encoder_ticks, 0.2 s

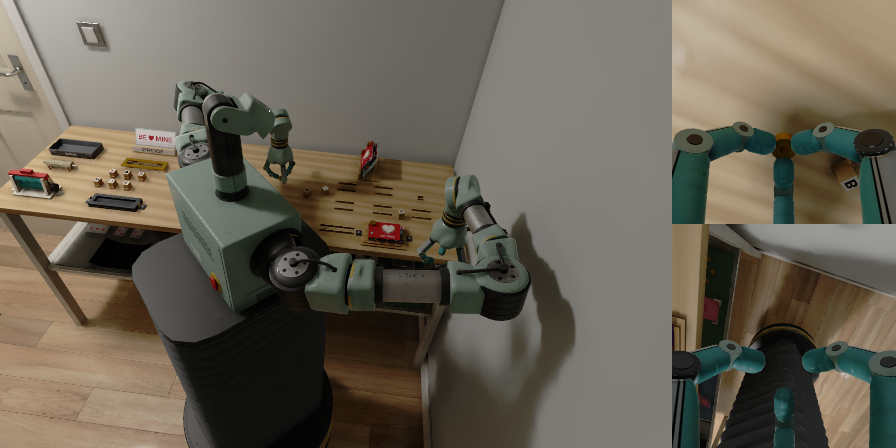R joints 103 49 -101 109 -115 105 -8, 470 -254 166, 0 0 -100, -84 -54 0, 36, tips 0 -26 133, 23 13 133, -22 13 133. L joints 98 75 -115 113 -121 87 24, 390 423 45, 0 0 -100, 98 19 0, 16, tips 0 16 132, 14 -8 132, -13 -8 132. Torso joints 336. Base. Camera -231 -637 990, 47 55 -69, 79 -61 5
3223,2611,904,3284,739,3242,1962,36,0,-26,133,23,13,133,-22,13,133,3165,2906,739,3338,673,3041,2319,16,0,16,132,14,-8,132,-13,-8,132,336,0,0,2048

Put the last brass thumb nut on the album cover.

3223,2611,904,3284,739,3242,1962,36,0,-26,133,23,13,133,-21,13,133,3162,2876,754,3352,673,3055,2407,1,0,6,126,0,-1,122,0,0,121,336,0,0,2048
